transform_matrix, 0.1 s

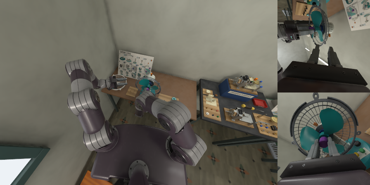R 493 -5 216, 98 -19 1, -13 -70 -71, 29. L 495 182 307, 40 -89 -21, 89 32 32, 30. Base. Camera 13 11 903, 54 7 -84, 12 -99 0
right matrix: -0.137 -0.128 0.982 0.493 -0.693 -0.696 -0.187 -0.005 0.708 -0.706 0.007 0.216; gripper: 0.029
left matrix: 0.219 0.892 0.396 0.495 0.311 0.321 -0.894 0.182 -0.925 0.319 -0.207 0.307; gripper: 0.030
base: 0.000 0.000 0.000

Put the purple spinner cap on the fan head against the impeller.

right matrix: -0.137 -0.128 0.982 0.497 -0.693 -0.696 -0.187 -0.006 0.708 -0.706 0.007 0.216; gripper: 0.000
left matrix: 0.219 0.892 0.396 0.495 0.312 0.321 -0.894 0.182 -0.924 0.319 -0.208 0.307
